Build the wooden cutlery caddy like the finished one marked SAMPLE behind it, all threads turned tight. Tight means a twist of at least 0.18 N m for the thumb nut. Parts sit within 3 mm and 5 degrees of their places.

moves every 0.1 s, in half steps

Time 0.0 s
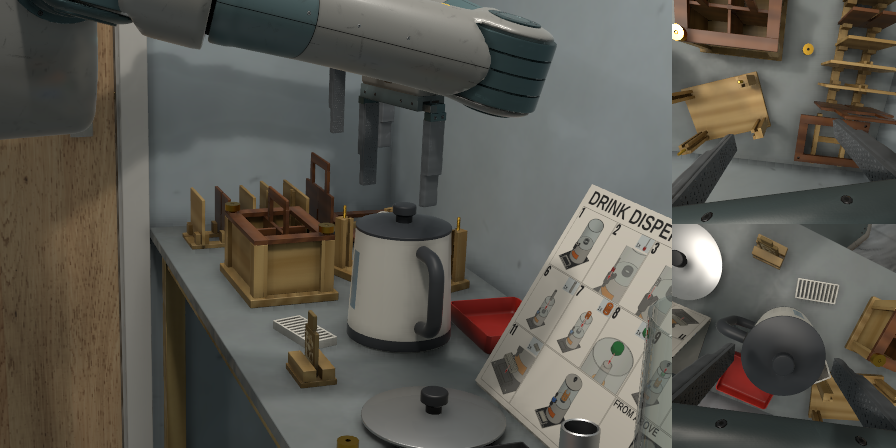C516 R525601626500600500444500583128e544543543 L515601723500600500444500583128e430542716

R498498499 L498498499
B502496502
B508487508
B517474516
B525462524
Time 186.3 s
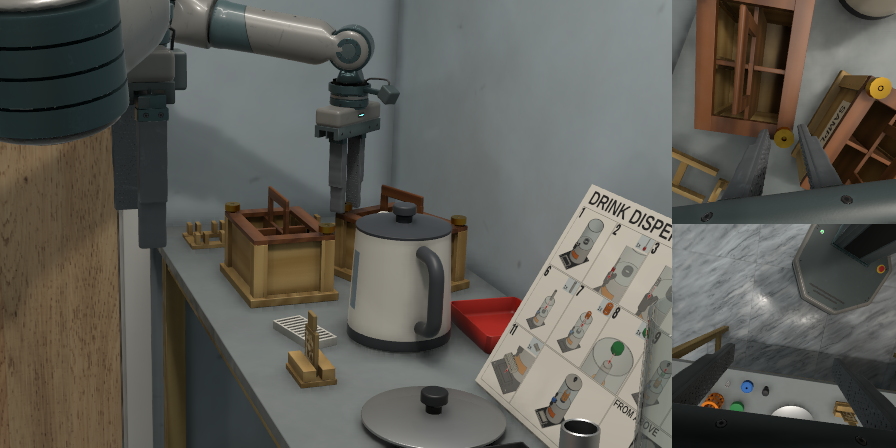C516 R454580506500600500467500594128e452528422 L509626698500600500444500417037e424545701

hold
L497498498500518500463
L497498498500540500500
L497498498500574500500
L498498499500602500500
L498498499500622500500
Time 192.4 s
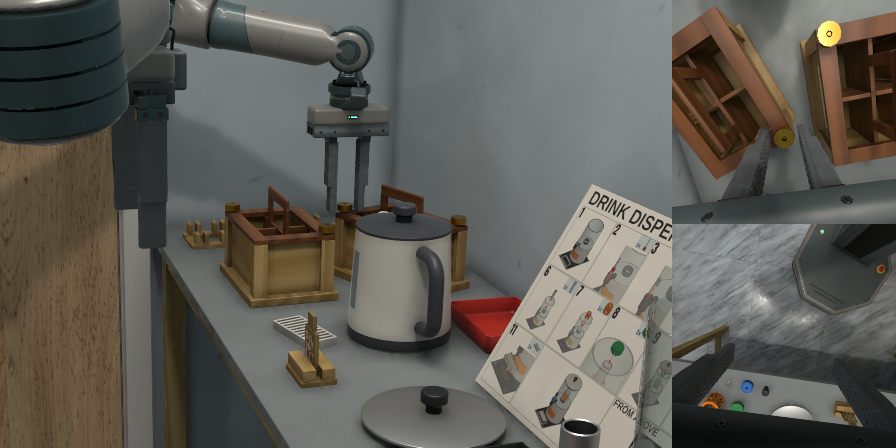C516 R454580506500600500467500594128e452528422 L509627698500600500407500462037e424545701

L497496498500374500500
L497498498500410500500
hold
hold
hold
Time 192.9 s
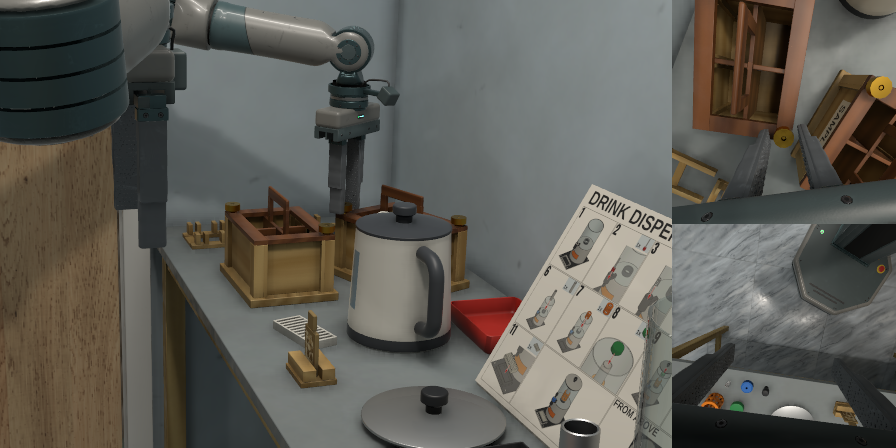C516 R454580506500600500467500594128e452528422 L508627698499600500444500417037e424546701

hold
L498496499
hold
L498496499501510498463
L498496499501526498500
L498496499500554500500
L498496499500588500500
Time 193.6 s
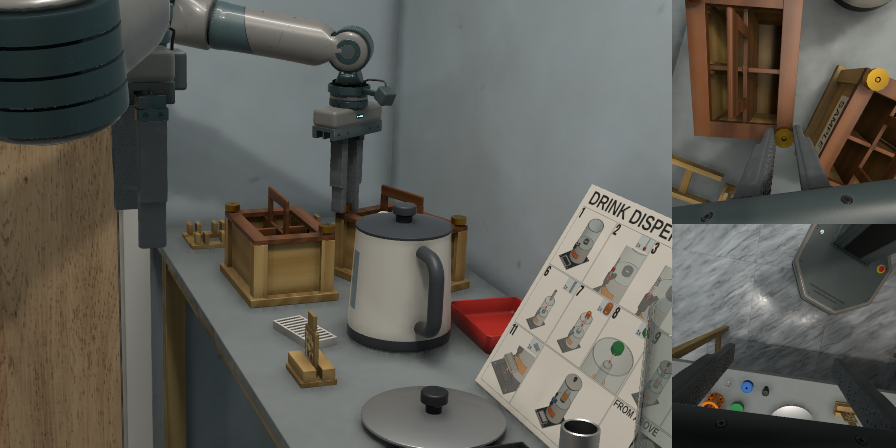C516 R454581506500600500467500594128e452528422 L509627698500600500434500425023e424546701

L498498499500614500500e507492497
L498498499501628498500
L498498499500632500500
L498498499500634500500
L498498499500634500500
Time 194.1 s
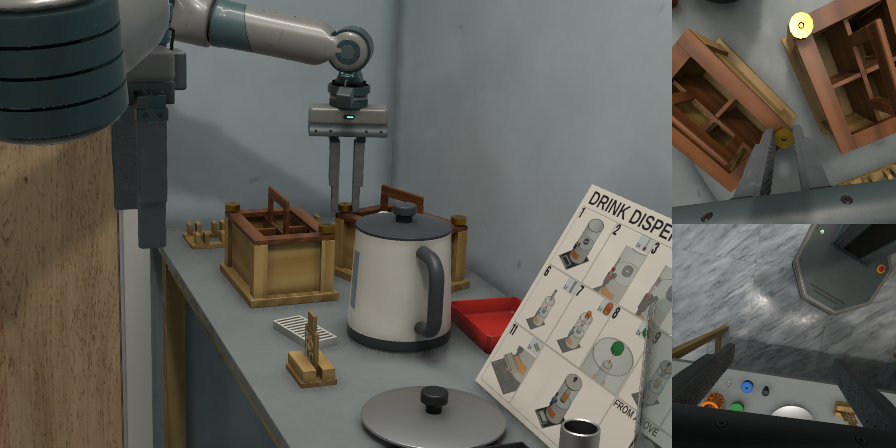C516 R454581506500600500467500594128e452528422 L509627698500600500400500505023e424544701

L500498497501634498500
L500498497501632498500e506494499
L500498497500632500500
L500498497500632500500
L500498497500634500500
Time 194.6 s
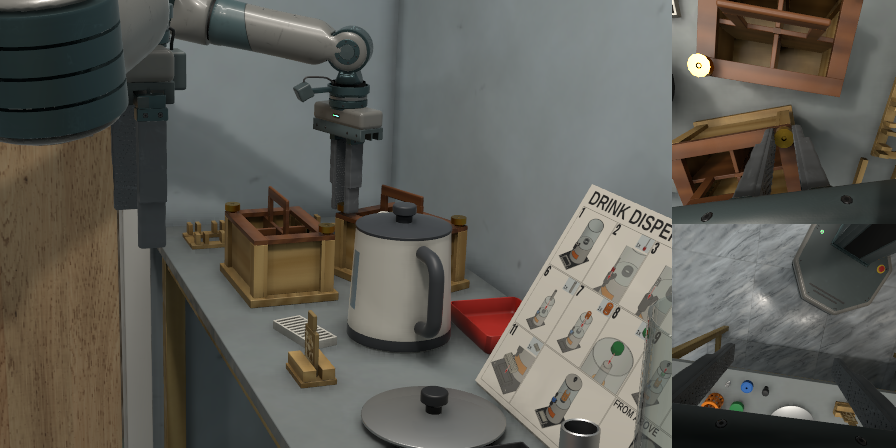C516 R454580506500600500467500594128e452528422 L509627698500600500448500585023e424543702

L500498497500634500500
L500498497500634500500e504492498
L500498497500632500500
L500498497500632500500
L500498497500632500500
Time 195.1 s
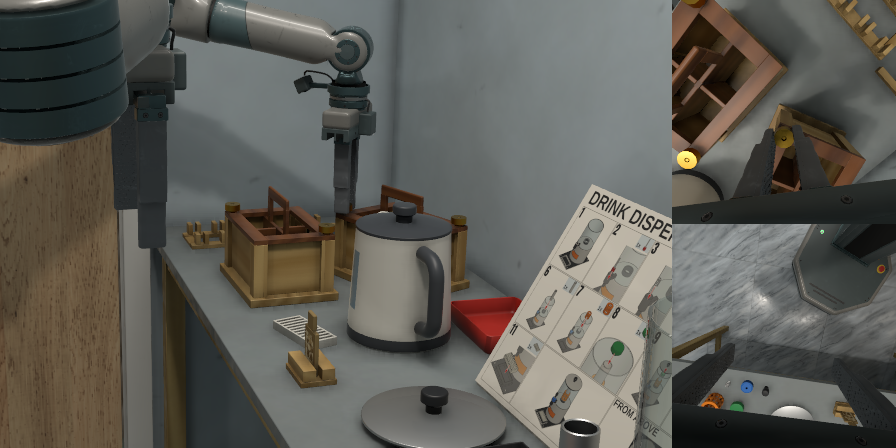C516 R454580506500600500467500594128e452528422 L509627698500600500541500591023e425542702

L500498497498634499500
L500498497498634499500
L498498496498634499500
L498498496500634500500e508496496
L498498496500634500500
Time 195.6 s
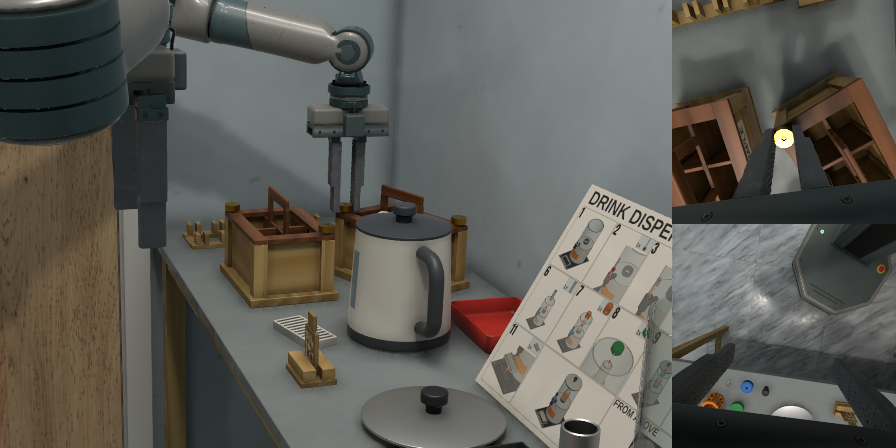C516 R454580506500600500467500594128e452528422 L509627698500600500599500516023e425542702

L498498496500634500500
L498498496500632500500
L498498496500632500500
L498498496500632500500e508498496
L498498496500610500500
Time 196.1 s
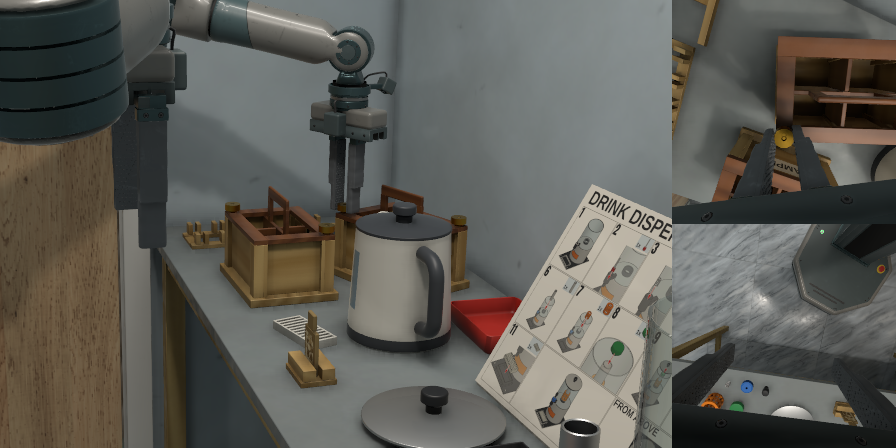C516 R454581506500600500467500594128e452528422 L509627698500600500569500428023e425541702

L498498496500570500500
hold
hold
hold
hold
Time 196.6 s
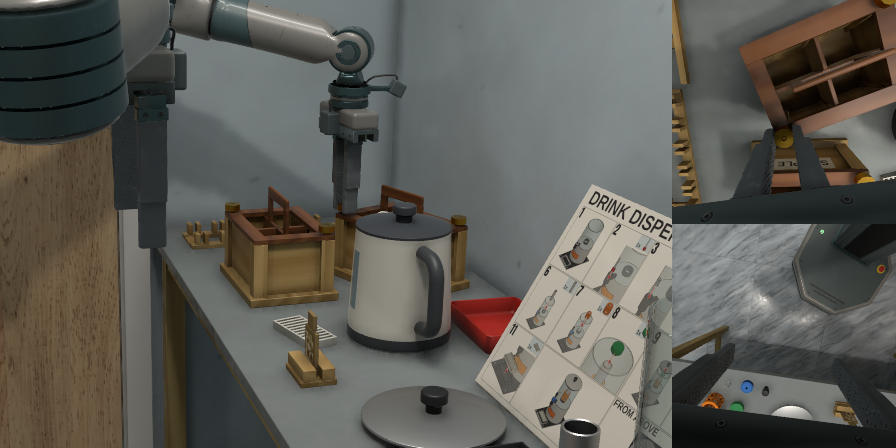C516 R454581506500600500467500594128e452528422 L509627698500600500544500410023e425541702

L498498496500482500514
L498498496500460500500
L498498499500424500500
L497496500500394500500
L497498500500376500500e505502496
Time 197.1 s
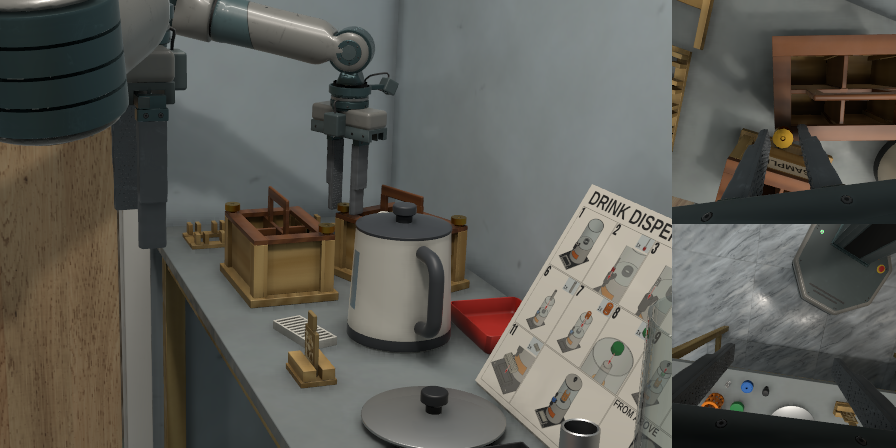C516 R454581506500600500467500594128e452528422 L509627698499600500579500438037e425542701

L498496499500368500500
L498496499500368500500
L497496498500368500500
L497498498500368500500
L498496499500366500500e505504496
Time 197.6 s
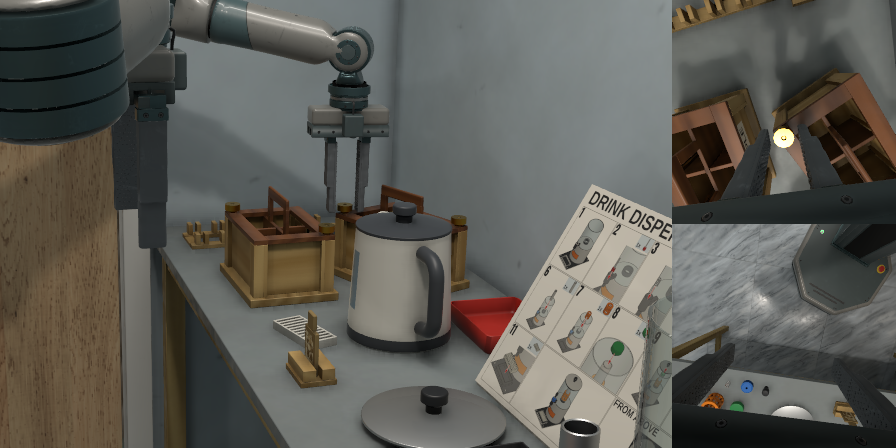C516 R454580506500600500467500594128e452528422 L509627698500600499595500530037e425542702

L498498499500366500500
L498496499500366500500
L497498498500368500500
L497496498500368500500e504502498
L497498498500368500500
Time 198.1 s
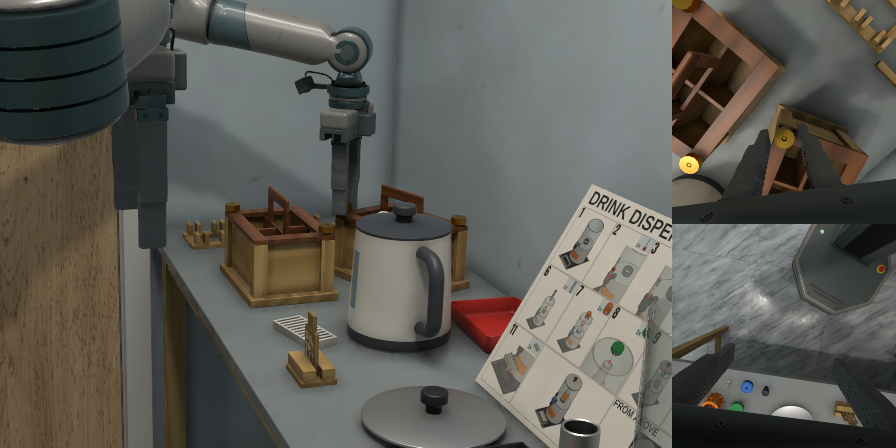C516 R454581506500600500467500594128e452528422 L509627698500600499538501593037e424543702

L500496497500366500500
L500498497500366500500
L498498499500366500500
L498496499500368500500e505500496
L497496498500368500500
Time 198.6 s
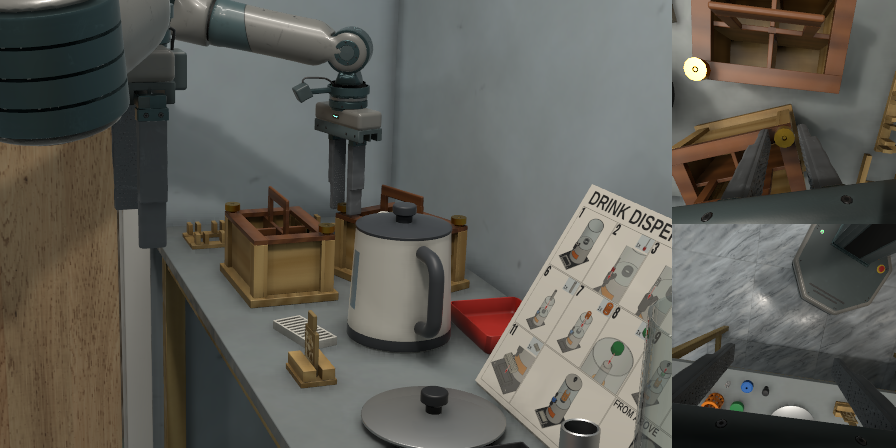C516 R454580506500600500467500594128e452528422 L509627698501600500436500577037e424544702

L497496498500368500500
L498496499500366500500
L498498499500366500500
L497498498500366500500
L497498498500368500500
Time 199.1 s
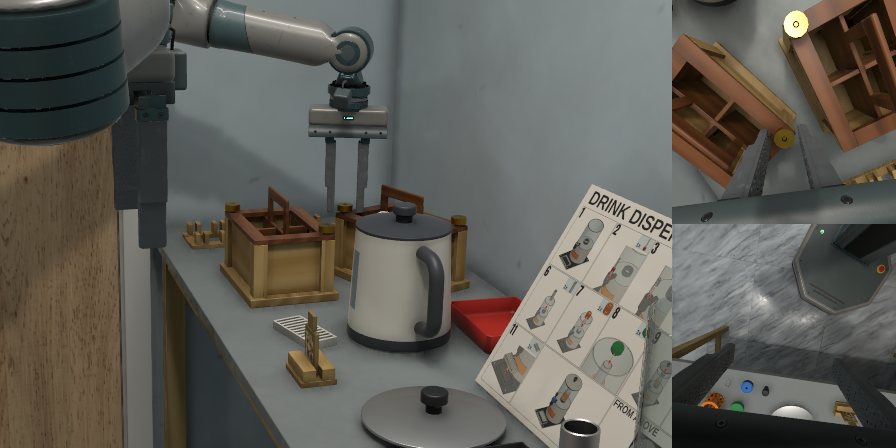C516 R454581506500600500467500594128e452528422 L509627698500600500400500490037e424545701

L497496498500368500500e506504495
L498496499500368500500
L498496499500374500500
L498498499500410500500
L497498498500452500500
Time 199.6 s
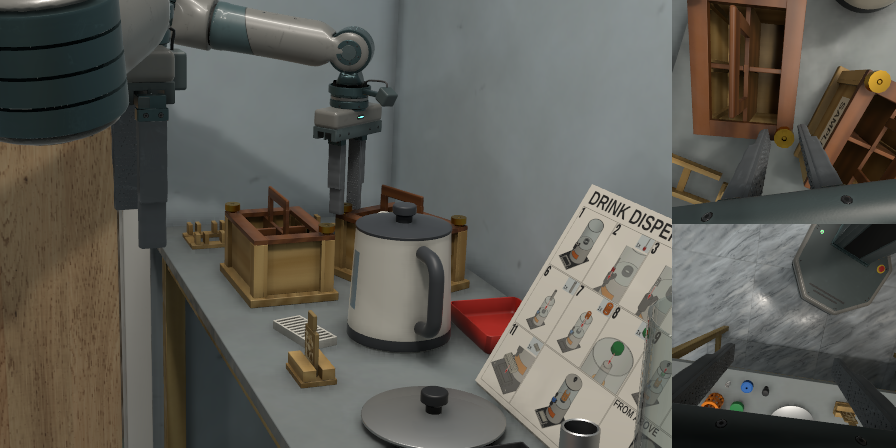C516 R454581506500600500467500594128e452528422 L509627698499600500442500419037e424546701

hold
hold
hold
L498496499501518498463
L498496499501540498500
L498498499500574500500
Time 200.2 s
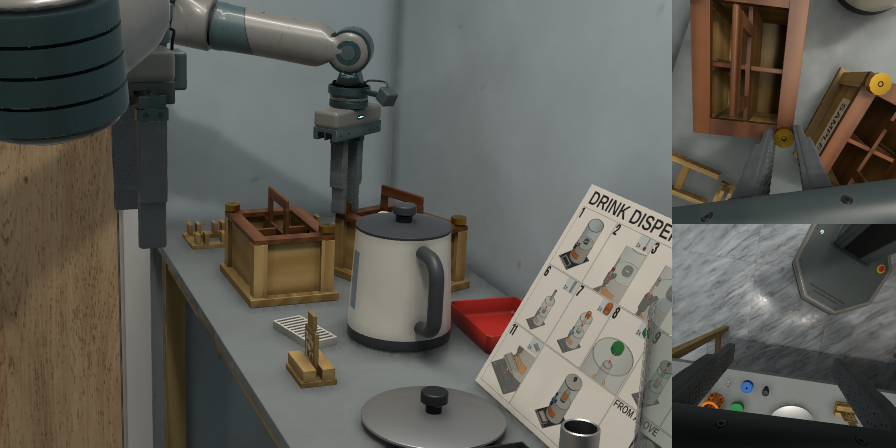C516 R454581506500600500467500594128e452528422 L509627698500600500438500422025e424546701

L498498499500604500500e508490499
L498498499500622500500
L498498499500630500500
L498498499500632500500
L498498499500634500500
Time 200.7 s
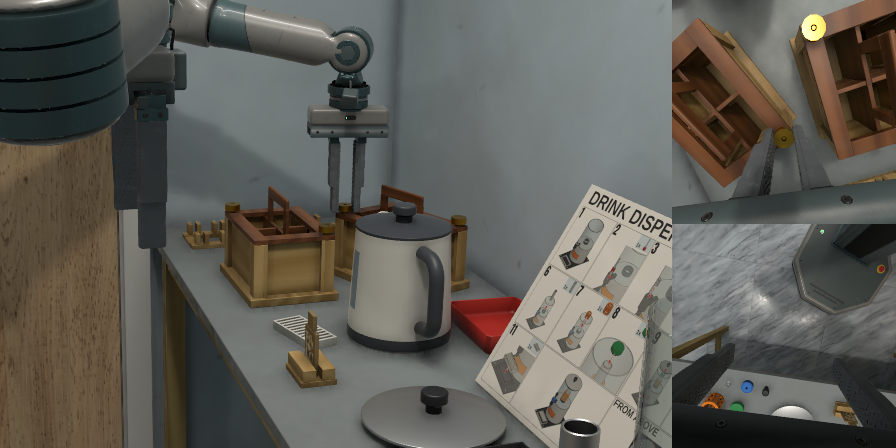C516 R454581506500600500467500594128e452528422 L509627698500600500400500494024e424544701

L498498499500634500500
L498498499500634500500
L500498497500632500500e507492497
L500498497500632500500
L500498497500632500500
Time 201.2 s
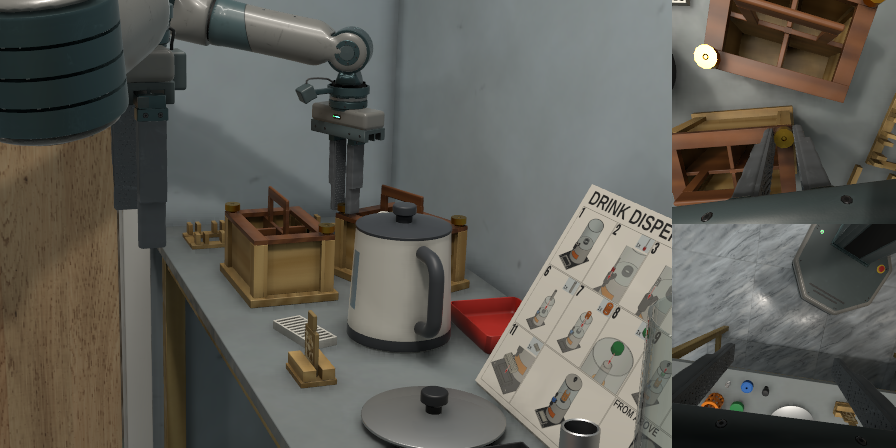C516 R454580506500600500467500594128e452528422 L509627698500600500440500580024e424543702

L500498497500634500500
L500498497500634500500
L500498497500634500500
L500498497500632500500
L500498497500632500500e508494496
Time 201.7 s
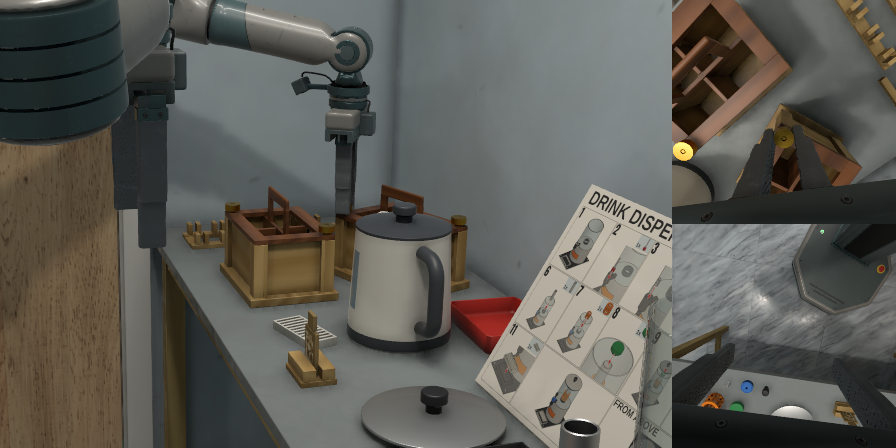C516 R454580506500600500467500594128e452528422 L509627698500600500532500595024e425543702

L500498497500634500500
L500498497500634500500
L498498496500634500500
L498498496500632500500
L498498496500634500500
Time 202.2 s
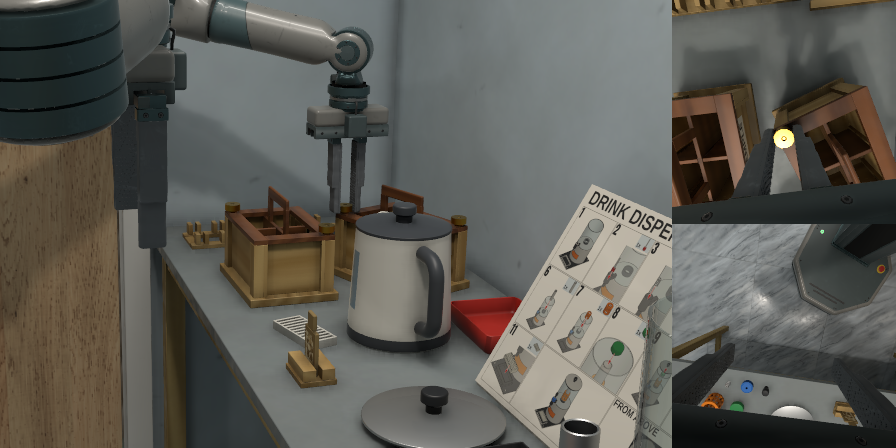C516 R454581506500600500467500594128e452528422 L509627698500600500596500526024e425542702

L498498496500634500500e508496496
L498498496500634500500
L498498496500632500500
L498498496500632500500
L498498496500626500500
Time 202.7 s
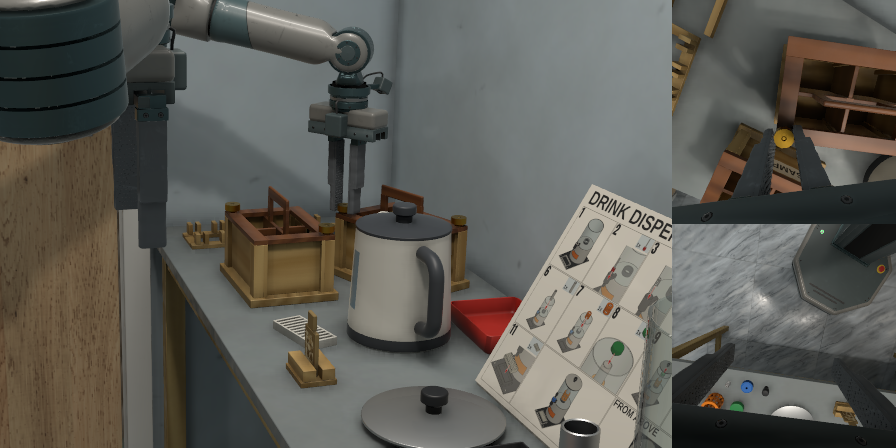C516 R454581506500600500467500594128e452528422 L509627698500600500576500435024e425541702

L498498496500590500500
L497498498500548500500
hold
hold
hold
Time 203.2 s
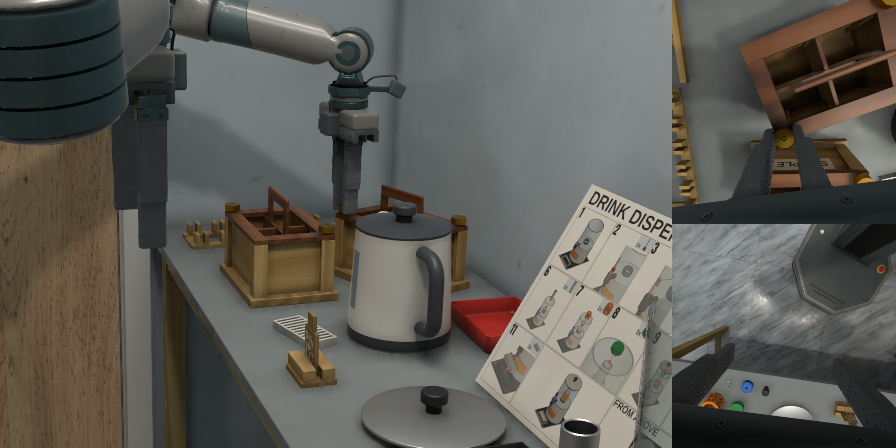C516 R454581506500600500467500594128e452528422 L509627698500600500545500411024e425541702

L498498496500484500513
L498498496500462500500e508500496
L500498497500426500500
L498496499500396500500
L497496500500376500500
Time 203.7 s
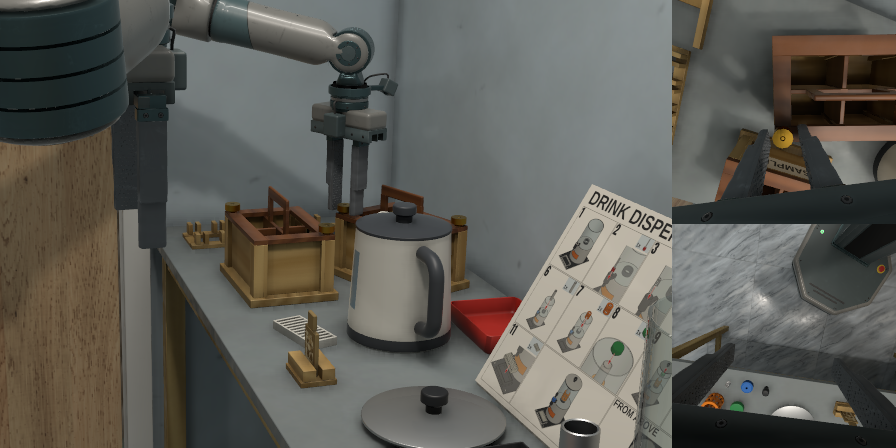C516 R454581506500600500467500594128e452528422 L509627698500600500579500438037e425541702

L497498500500368500500e505504496
L498496499500368500500
L498496499500368500500
L500496497500368500500
L498498499500366500500e505504496
